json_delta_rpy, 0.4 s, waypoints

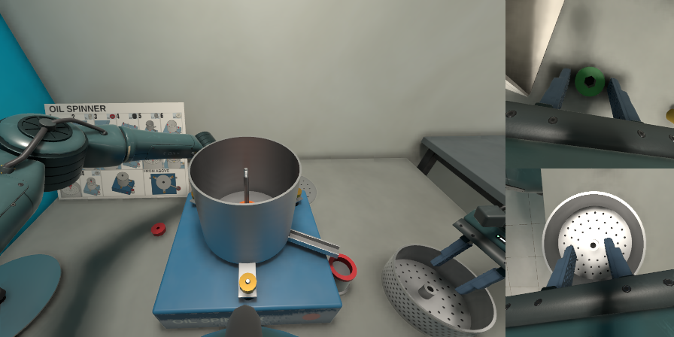R 284 -386 97, -7 40 -92, 99 17 0, 41. L 646 118 18, 36 7 -93, 20 -98 0, 54. Base. Head -2 38. Camera 116 -3 494, 79 -3 -62, -3 -100 0

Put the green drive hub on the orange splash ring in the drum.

{"left": {"grip": 0.24}, "head": {"pan": 0.1, "tilt": 0.0}}
